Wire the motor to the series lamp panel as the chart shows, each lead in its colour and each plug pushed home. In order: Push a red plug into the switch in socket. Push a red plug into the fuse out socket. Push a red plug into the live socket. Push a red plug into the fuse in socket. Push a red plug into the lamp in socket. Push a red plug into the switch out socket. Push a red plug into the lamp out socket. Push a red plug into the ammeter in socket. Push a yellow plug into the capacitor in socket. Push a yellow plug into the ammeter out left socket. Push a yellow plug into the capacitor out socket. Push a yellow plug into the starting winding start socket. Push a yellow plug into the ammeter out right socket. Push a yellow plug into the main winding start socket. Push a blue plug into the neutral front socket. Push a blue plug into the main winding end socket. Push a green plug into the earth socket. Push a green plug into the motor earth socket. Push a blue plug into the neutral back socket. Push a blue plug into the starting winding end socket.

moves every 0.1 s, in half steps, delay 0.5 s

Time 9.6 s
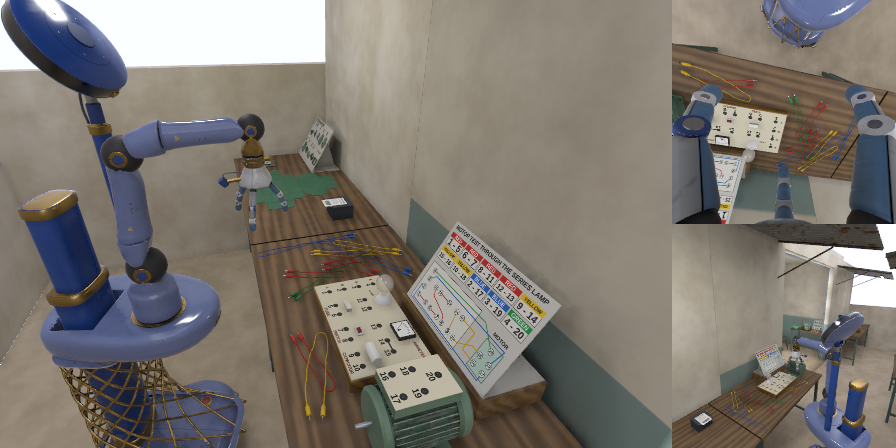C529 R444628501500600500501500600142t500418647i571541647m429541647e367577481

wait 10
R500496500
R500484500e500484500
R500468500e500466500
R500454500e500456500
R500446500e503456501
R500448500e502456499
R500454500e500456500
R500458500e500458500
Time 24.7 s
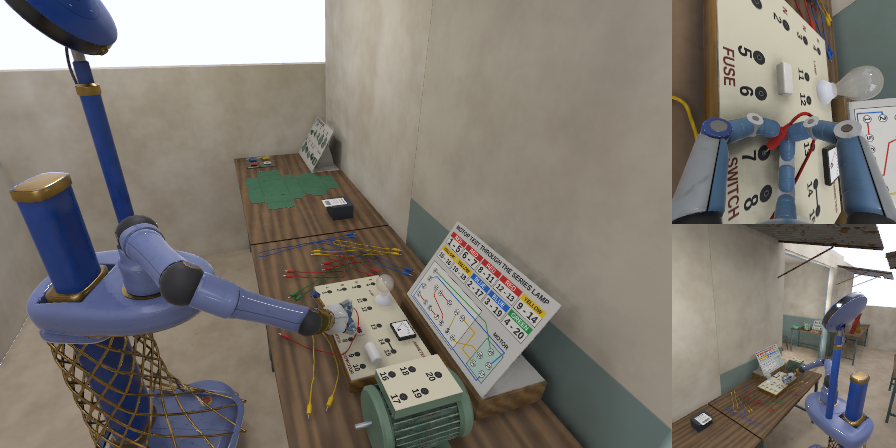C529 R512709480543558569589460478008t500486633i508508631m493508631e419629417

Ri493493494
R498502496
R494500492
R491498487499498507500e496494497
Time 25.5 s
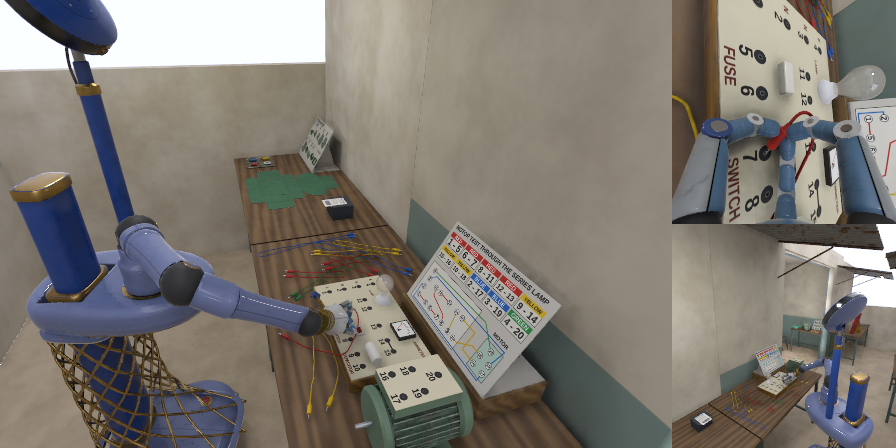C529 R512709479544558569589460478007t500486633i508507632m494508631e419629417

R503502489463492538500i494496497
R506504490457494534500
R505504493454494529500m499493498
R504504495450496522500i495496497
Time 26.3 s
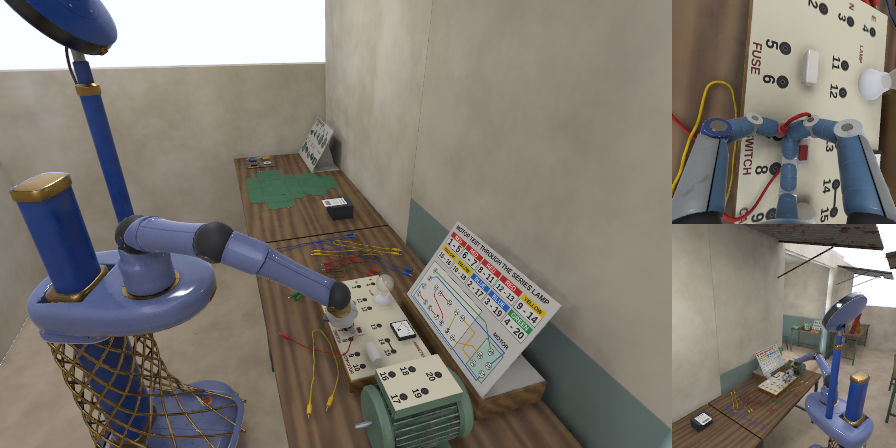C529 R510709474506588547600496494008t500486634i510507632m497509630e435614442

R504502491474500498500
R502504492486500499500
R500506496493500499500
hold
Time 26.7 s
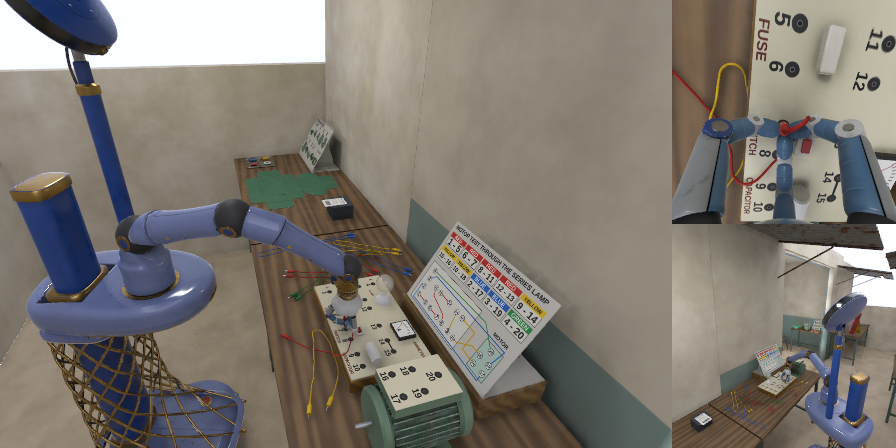C529 R510709473499599516600502495006t500487633i511508633m494504630e440609456

hold
hold
Rm501500500
Rt500505497i494494496
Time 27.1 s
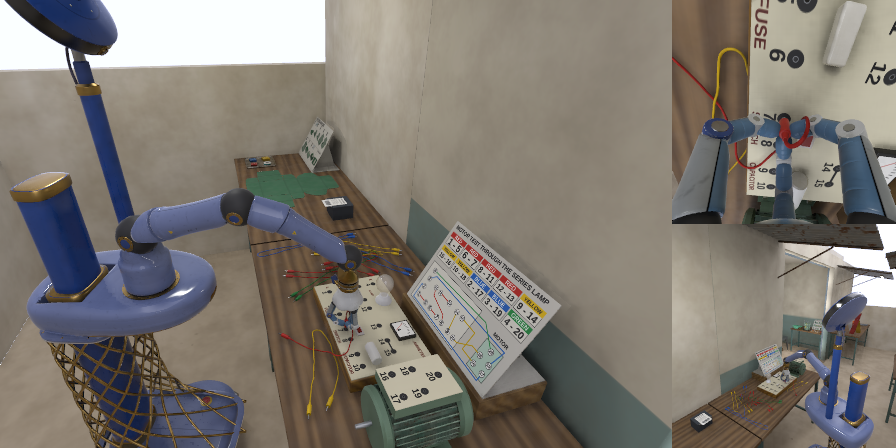C529 R511709472500600501600500495006t500487633i511509633m494503630e441606466

Rt500503498i497495497m498501501
R500500500t500498499i502498499m493504502
R498496501t500495499i505500499m491505502
R499492503t500495500m492505502
R500486504t500496500i505501500
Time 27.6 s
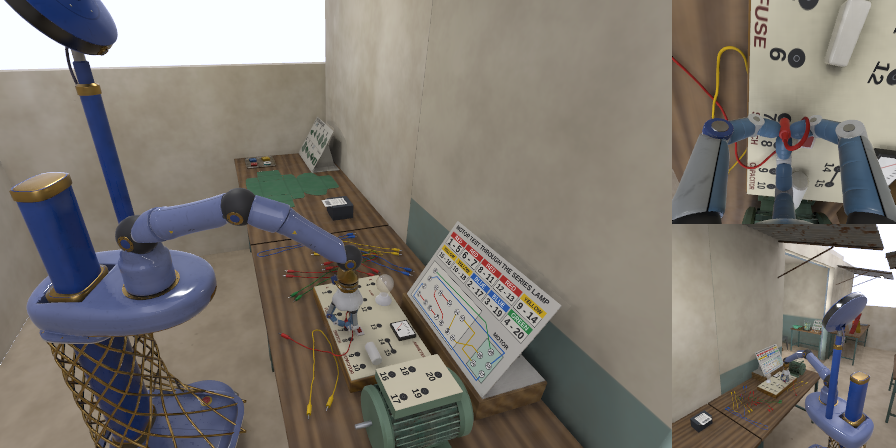C529 R511710472500600500600500495006t500487633i511509633m494504630e441606466

R500484504t500498500i503500500
R499486503i501500500m499500500
R499488503
hold
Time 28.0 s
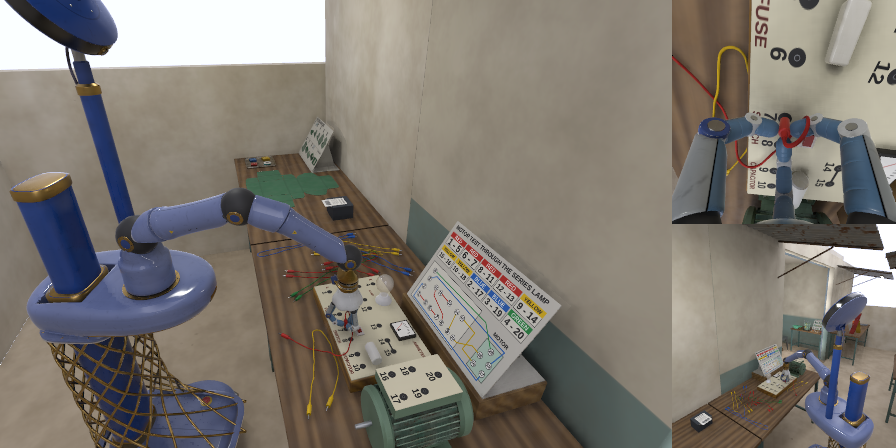C529 R511709472500600500600500495017t500483633i514509632m486508632e441606466

Rt500501500
hold
hold
R500498500t500505500i496498500m505498500
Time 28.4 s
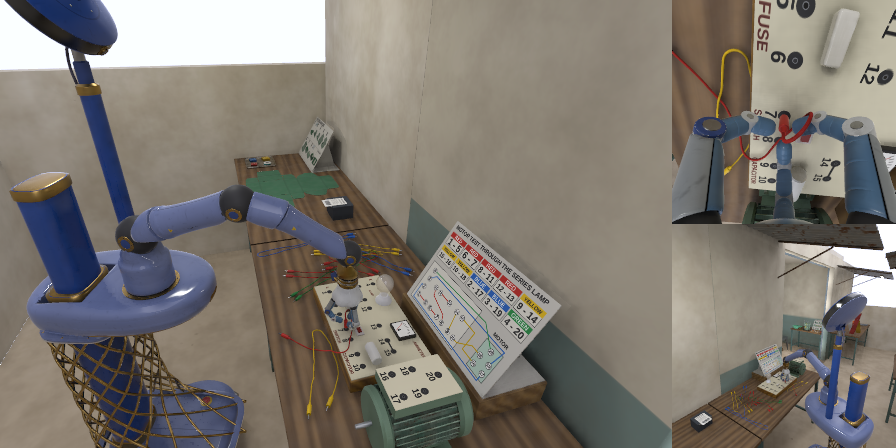C529 R511706473500600500600500495022t500481633i517509632m484509633e440604466

R499496503
Rt500504500i496498500m505497500
Rt500504500i496497500m504497500
Rt500504500i496497500m504497500
Rt500504500i496497500m505497500
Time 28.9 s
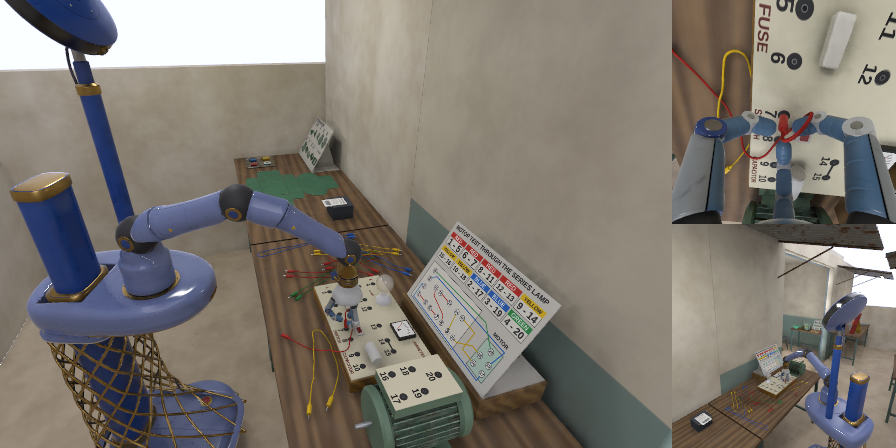C529 R511706473500600500600500495019t500483633i516509632m485509633e440604467

R501500497t500505500i495497500m505497500
R504502495t500499500i495498500m501500500
R503508496t500502498i496498497m504498497
R500514500t500508495i490494492m511493491
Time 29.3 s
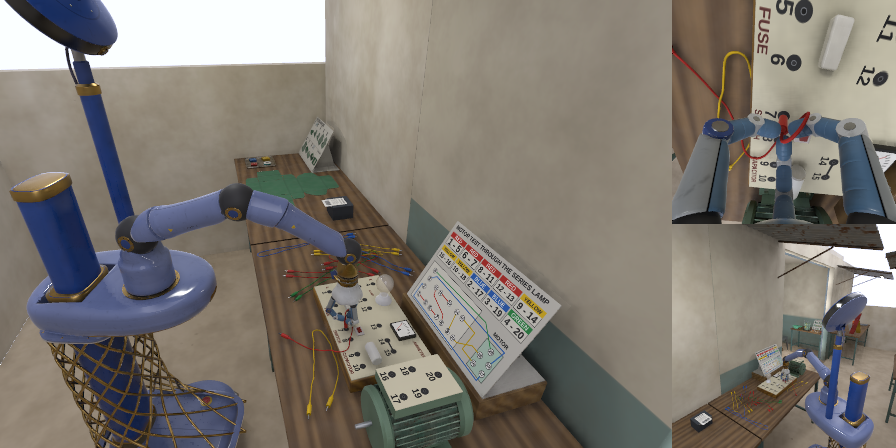C529 R511706473500600500600500495007t500489633i511506633m491505633e440603467

R498516501t500513491i485491486m517490485
R498518501t500515490i482490484m519489483
R500522500
R500522500
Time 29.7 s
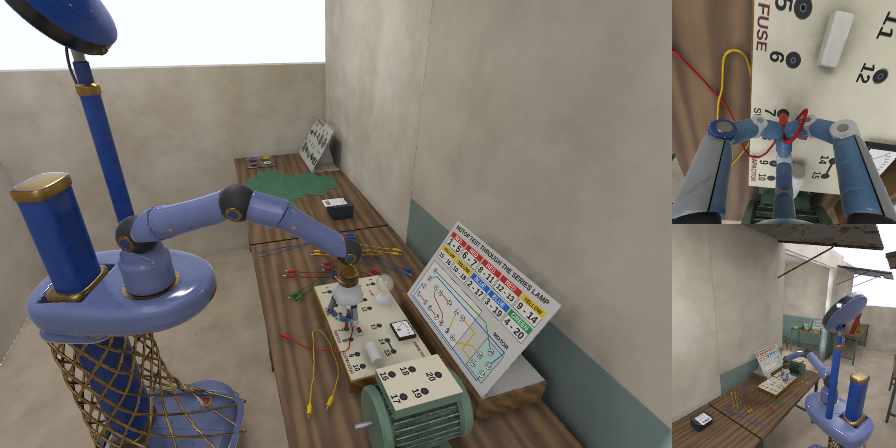C529 R511706473500600500600500495002t500490633i508504633m493504634e440604467

R500520500
hold
hold
R500510500t500512491i485491486m516490485
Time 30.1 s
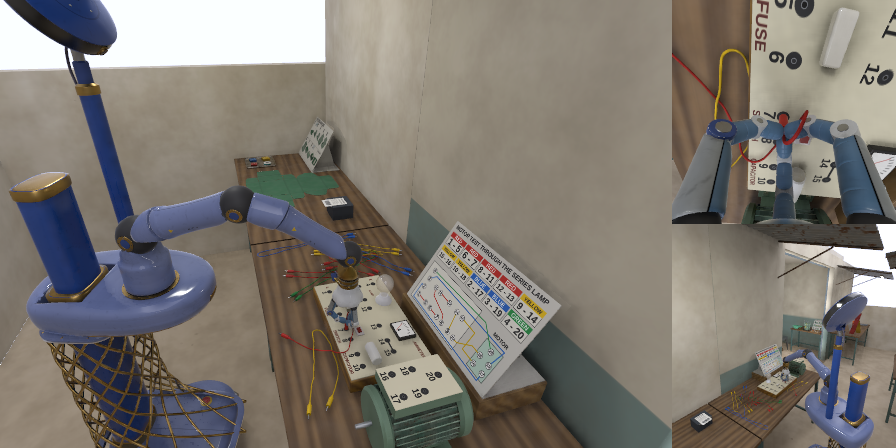C529 R511708473500600500600500495002t500491632i508505633m493505633e441605467

R500500500t500502496i495497493m506496493
R500498500t500491499i507504498m493504498
R500496500t500487501i511506500m488507500
R500494500t500487502i513508503m486508502
R500494500t500494501i507504502m492504501
R500490500t500499500i504502501m497501500
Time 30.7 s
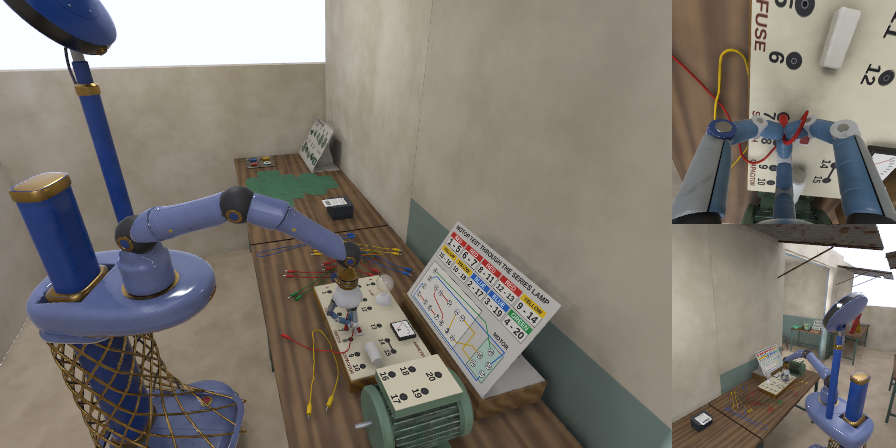C529 R511708473500600500600500495002t500491632i508505633m493505633e441605467

R498482501i501500500
R498468501
R497454499i499500500
R493442499500506500500
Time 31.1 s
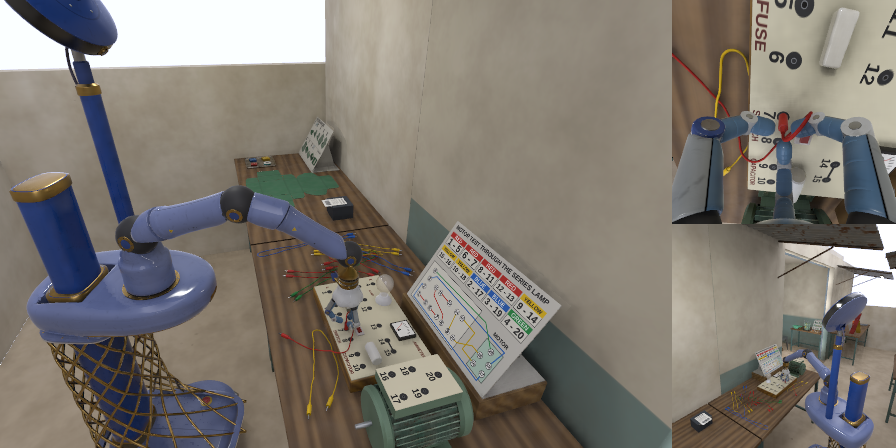C529 R511707473500600500600500495027t500478633i518511632m482511632e440605467

R487438500500516500500
R470442503501532502500
R454450504501548502500
R441470504500562500500e461438507
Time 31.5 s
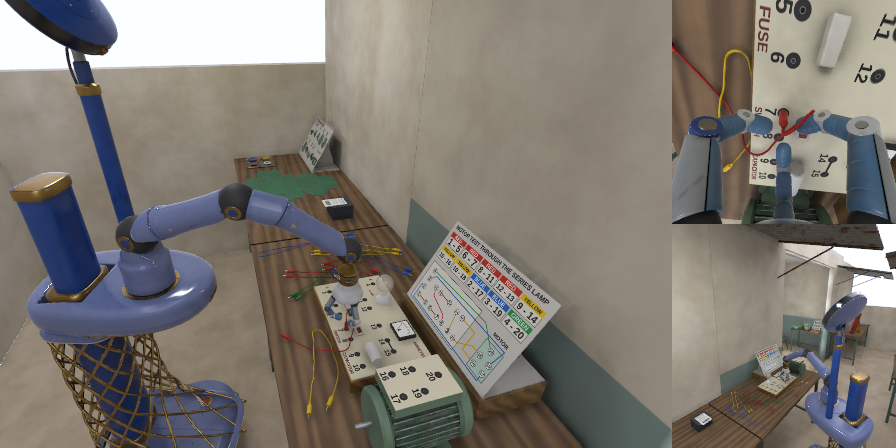C529 R511703473500600500600500495029t500478633i520511633m480511632e439602467

R434494504498572501500e463446511
R429518504501576502500
R428536505501578502500
R428546505501576502500
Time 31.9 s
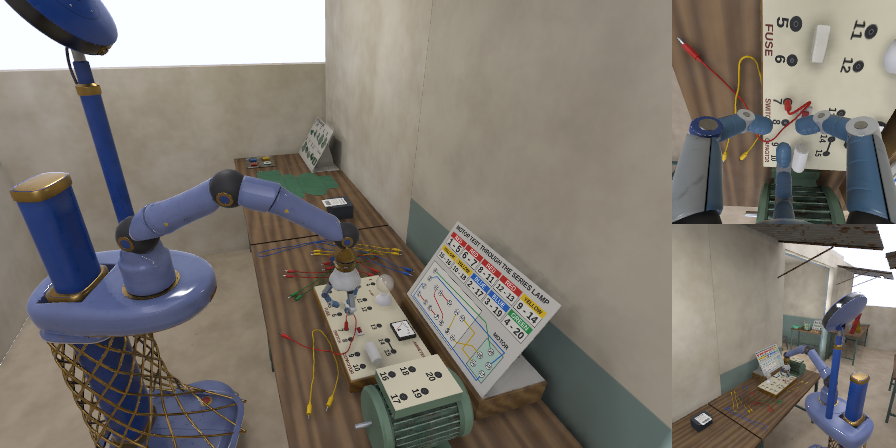C529 R506690473500600500598500478029t500478633i519511633m480511632e432589468

R428550505498576501500
R428552505498578501500
R428552505500578500500
R429552504500576500500
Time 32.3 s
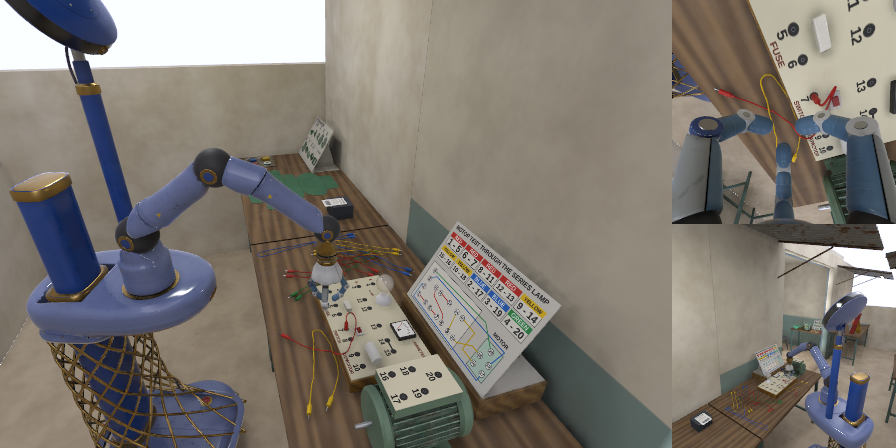C529 R492690474500600500573500431029t500478633i519511633m480511632e425579471

R432550504500570500500
R442546506500560500500
R456540503501548502500
R473530501501530502500
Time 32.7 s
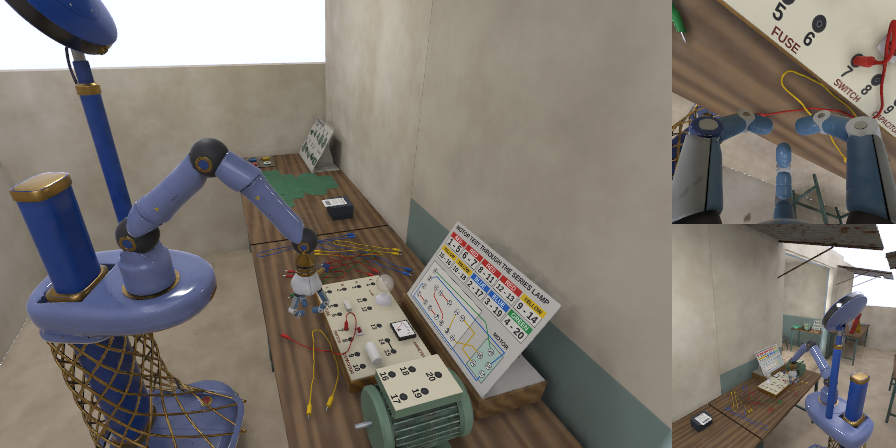C529 R477701475500600500523500403029t500478633i519511633m480511632e424577477

R487520500500514500500
R494508501
R496504500498502501500
hold
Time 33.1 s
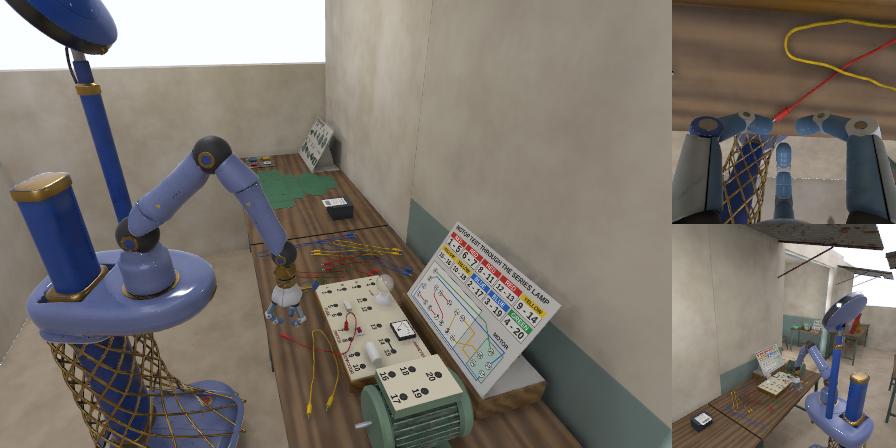C529 R463711476501600500475500403029t500478633i519511633m480511632e425578481

hold
hold
R503510496500498500500
R505522493502496499500
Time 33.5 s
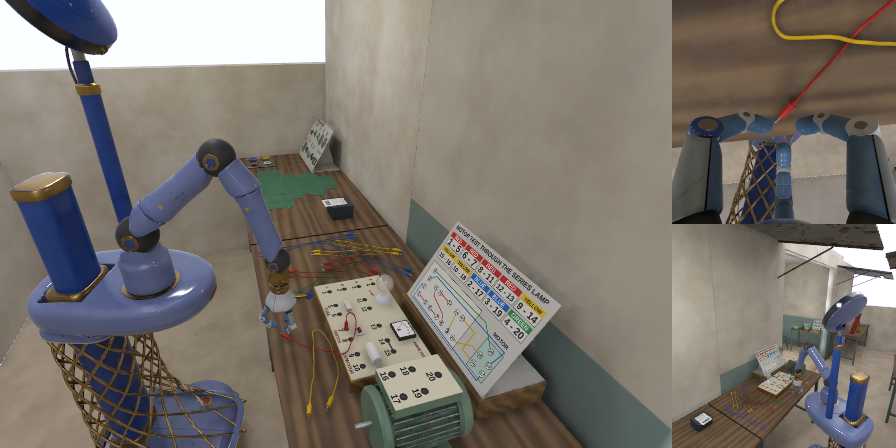C529 R461715476500600500465501406029t500478633i519511633m480511632e426579481

R508534489502494499500
R510542488
R507542492500496500500
R503536494
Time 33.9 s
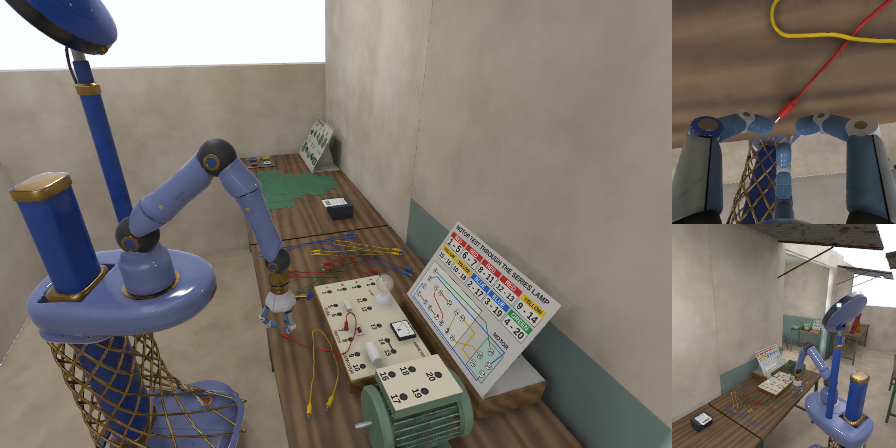C529 R460716476500600500464500407029t500478633i519511633m480511632e427580481

R503524496
R500516500
R500510500i501500501m500500501
hold
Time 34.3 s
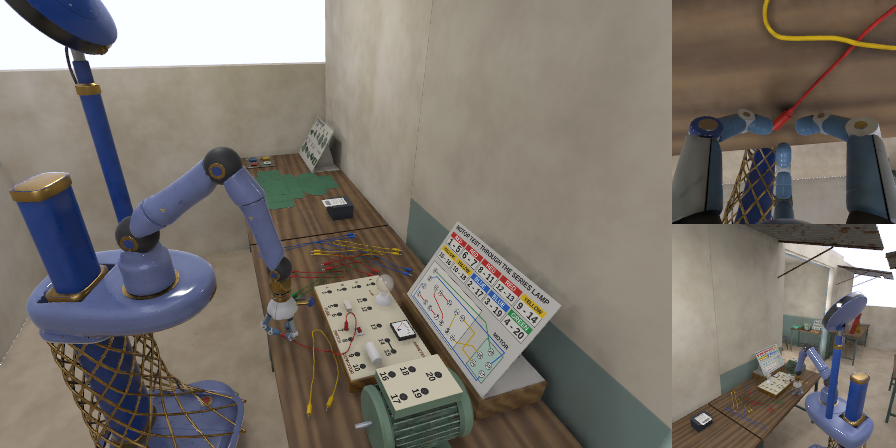C529 R462722474500600501467500406029t500478633i519511633m480511632e431585479

Rt500501500i498498500m503499500
Rt500504499i495496498m505497498
Rt500506497i491494495m509495495
R500504500t500511494i486491490m515492490
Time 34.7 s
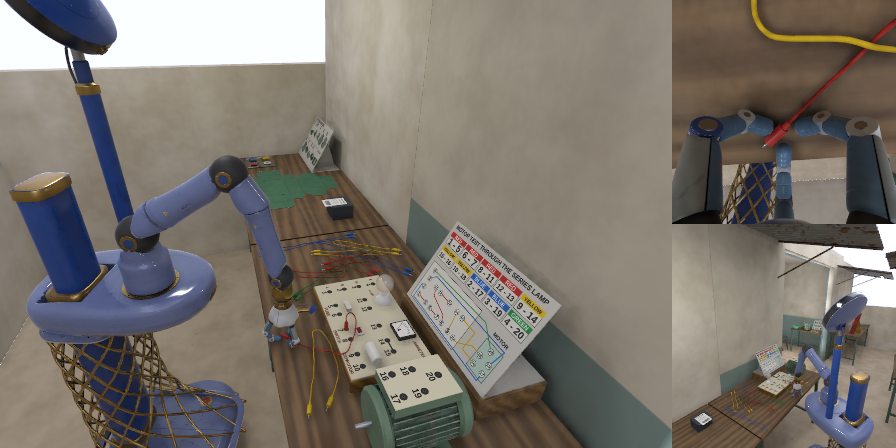C529 R463727473500600500468501405028t500478631i518511631m481511631e434589478

R500500500t500515492i482489486m519489486
Ri485491489m514491490
R500498500t500511495i489492493m507492495
Rt500509497i492493495m503493497
Rt500511496i490492493m507492494
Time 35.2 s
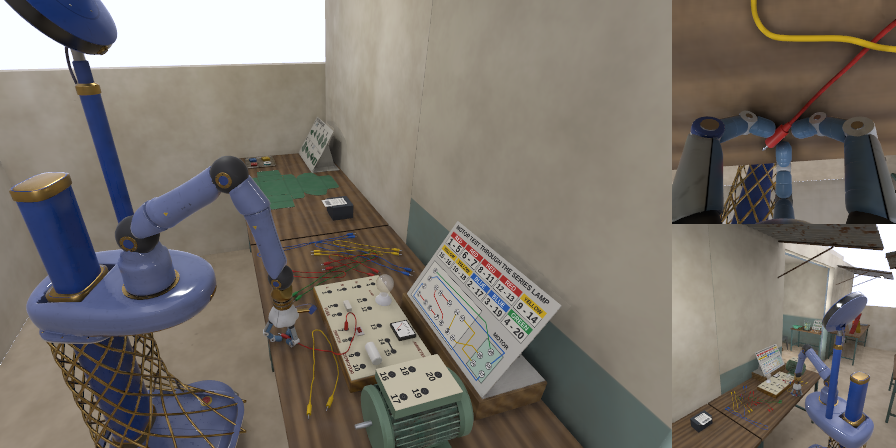C529 R463728473500600501468501405015t500483629i512507628m487507628e434589478

R500498500i489491492m508492493
hold
R500498500t500512494i488490490m509491491
R500496500
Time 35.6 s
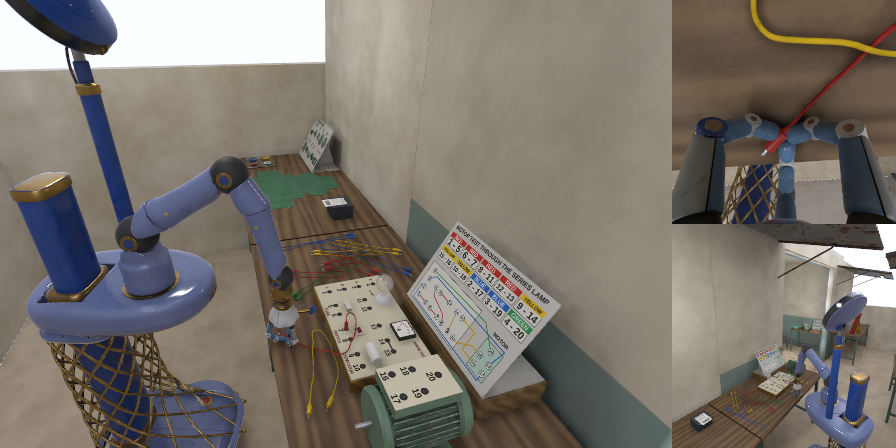C529 R463728473500600500468500405007t500485629i508507628m494507627e434589478

R500490500
R500478500
R500456500t500512494i489490491m509491492
R497438499
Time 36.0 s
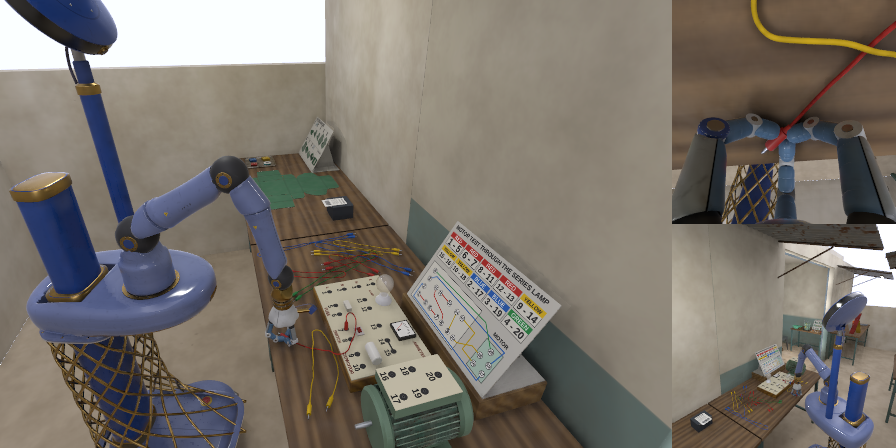C529 R463727473500600500468500405007t500486630i508508630m494507629e434589478

R500440500i488490490m510490491
R500456500t500513492i487489488m511489489
R500476500t500514491i486488487m512489488
Rt500511494i490491491m508491492
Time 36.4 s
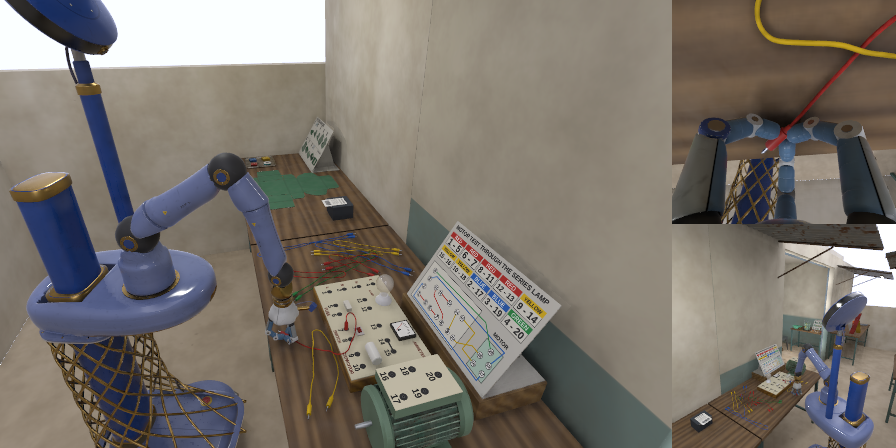C529 R463722473500600500468500405007t500486631i507508630m494508629e431585478

Rt500510495i492492493m506492494
Rt500509495
Rt500509495
Ri493492494m505493495
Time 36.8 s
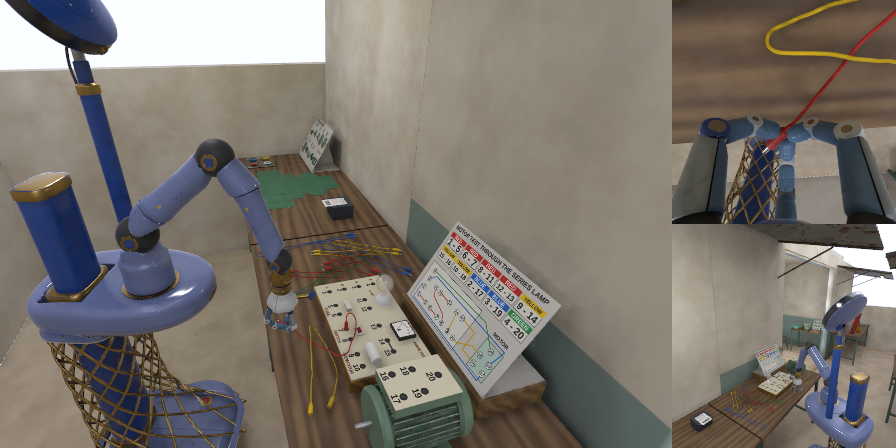C529 R463713473501600500468501405007t500487631i507508631m494508630e426579479

R500498500500498500500t500509496
R506488503504492498500
R513476507507482496500
R524458512514468492500i493493494m504493495e475478450
